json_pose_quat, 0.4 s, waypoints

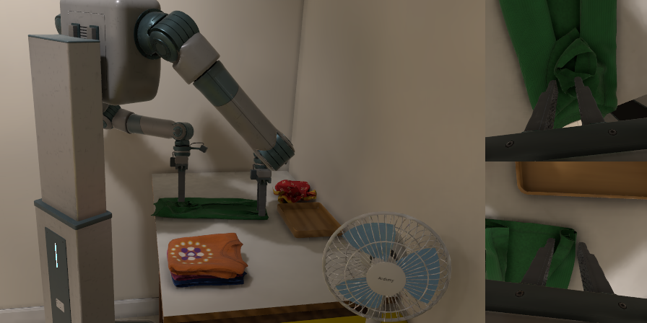R 500 -255 811, -13 -14 -98, -68 -71 19, 39. L 352 22 821, -16 -17 -97, -68 -69 23, 30. Base. Camera -801 -1210 1539, 74 60 -32, 64 -76 5
{"right": {"position": [0.500, -0.255, 0.811], "rotation": [0.087, 0.923, -0.374, -0.034], "gripper": 0.039}, "left": {"position": [0.352, 0.022, 0.821], "rotation": [0.110, 0.920, -0.375, -0.042], "gripper": 0.030}, "base": [0.000, 0.000, 0.000]}

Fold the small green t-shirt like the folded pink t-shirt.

{"right": {"position": [0.499, -0.257, 0.809], "rotation": [0.002, 0.927, -0.375, 0.000], "gripper": 0.040}, "left": {"position": [0.351, 0.019, 0.830], "rotation": [0.031, 0.926, -0.377, -0.012]}}
